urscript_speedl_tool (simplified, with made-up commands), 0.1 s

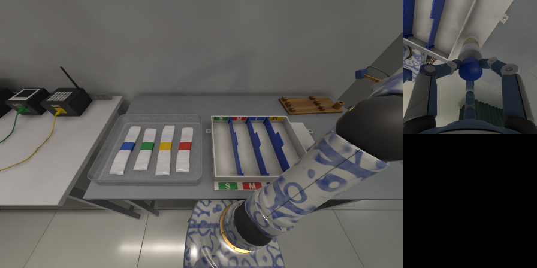R 520 319 315, -3 100 0, 100 3 0, 37, tips 0 -26 146, 24 14 146, -22 14 145. Base. Head 0 52. Camera 569, 0 78 62, 100 0 0

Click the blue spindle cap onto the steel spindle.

speedl(in_tool([0.000, -0.002, 0.018, 0.00, 0.00, 0.00]), a=5)
rq_move(215)
set_thumb([0.000, 0.000, 0.000])
set_index([0.000, 0.000, 0.000])
set_middle([0.000, 0.000, 0.000])
set_base([0.000, 0.000, 0.00])
set_head([0.00, 0.00])
